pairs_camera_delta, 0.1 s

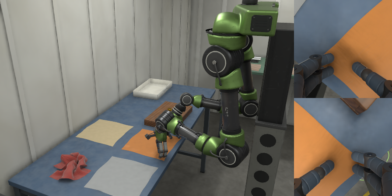R 163 223 1605, 3 92 39, 95 -15 27, 27, tips 0 -23 145, 12 22 146, -12 22 146. L 73 291 1441, 2 94 35, -27 -34 90, 28, tips 0 23 145, 12 -23 147, -12 -22 146. Base. Camera 1690, -1 -93 -38

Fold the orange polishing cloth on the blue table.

R: position x=+0 y=+0 z=+1 rotation rx=+0.0 ry=+0.0 rz=-0.1 grip=-4 thumb thumb_x=+0 thumb_y=+2 thumb_z=+0 index index_x=+0 index_y=-3 index_z=+0 middle middle_x=+0 middle_y=-2 middle_z=+0 | L: position x=+0 y=+2 z=+1 rotation rx=-0.4 ry=+0.1 rz=-0.2 grip=-23 thumb thumb_x=+0 thumb_y=-16 thumb_z=-5 index index_x=+0 index_y=+13 index_z=-4 middle middle_x=+0 middle_y=+11 middle_z=-4 | base forward=+0 left=+0 turn_left=+0.0
